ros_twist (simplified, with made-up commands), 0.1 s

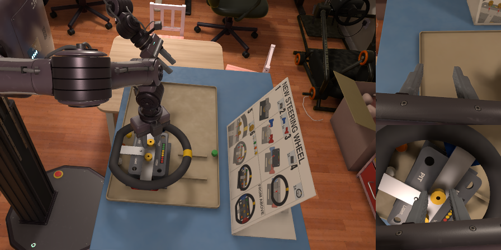R 441 -75 94, 0 0 -100, 81 59 0, 34. L 479 263 133, 74 -11 -66, -14 -99 0, 48. Base. Camera 520 -713 919, 3 66 -75, 100 4 8

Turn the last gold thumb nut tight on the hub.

right_twist: {linear: {x: -0.002, y: -0.004, z: -0.004}, angular: {x: 0.03, y: -0.02, z: 0.05}}
right_gripper: {position: 0.000}
left_twist: {linear: {x: 0.000, y: 0.000, z: 0.000}, angular: {x: 0.00, y: 0.00, z: 0.00}}
left_gripper: {position: 0.048}
cmd_vel: {linear: {x: 0.000, y: 0.000}, angular: {z: 0.00}}
